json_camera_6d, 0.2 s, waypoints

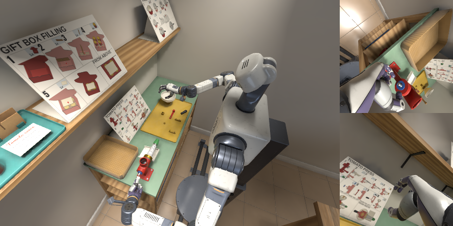R -49 -141 1186, -62 37 69, -68 -69 -24, 51, tips 15 14 124, 23 80 125, 6 80 125, -10 40 66, -21 39 60. L -192 385 935, 24 -71 66, 32 -59 -74, 26, tips 17 -18 107, 16 -76 108, 6 -44 74, -10 -41 65, -21 -39 59. Base. Camera 1891, 6 -70 -72
{"right": {"position": [-0.049, -0.141, 1.186], "rotation": [-0.394, 0.618, -0.680, -0.678, -0.695, -0.238], "gripper": 0.051, "thumb": [0.015, 0.014, 0.124], "index": [0.023, 0.080, 0.125], "middle": [0.006, 0.080, 0.125], "ring": [-0.010, 0.040, 0.066], "little": [-0.021, 0.039, 0.060]}, "left": {"position": [-0.192, 0.385, 0.935], "rotation": [-0.918, -0.387, -0.087, 0.319, -0.589, -0.742], "gripper": 0.026, "thumb": [0.017, -0.018, 0.107], "index": [0.016, -0.076, 0.108], "middle": [0.006, -0.044, 0.074], "ring": [-0.010, -0.041, 0.065], "little": [-0.021, -0.039, 0.059]}, "base": [0.000, 0.000, 0.000]}

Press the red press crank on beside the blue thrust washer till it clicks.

{"right": {"position": [-0.049, -0.141, 1.186], "rotation": [-0.394, 0.618, -0.680, -0.678, -0.695, -0.238], "gripper": 0.050, "thumb": [0.014, 0.014, 0.124], "index": [0.023, 0.080, 0.126], "middle": [0.006, 0.080, 0.125], "ring": [-0.010, 0.040, 0.066], "little": [-0.021, 0.039, 0.060]}, "left": {"position": [-0.194, 0.362, 0.898], "rotation": [-0.859, -0.510, -0.048, 0.391, -0.593, -0.704], "gripper": 0.026, "thumb": [0.017, -0.019, 0.107], "index": [0.017, -0.076, 0.108], "middle": [0.006, -0.044, 0.074], "ring": [-0.010, -0.040, 0.066], "little": [-0.021, -0.039, 0.060]}, "base": [0.000, 0.000, 0.000]}
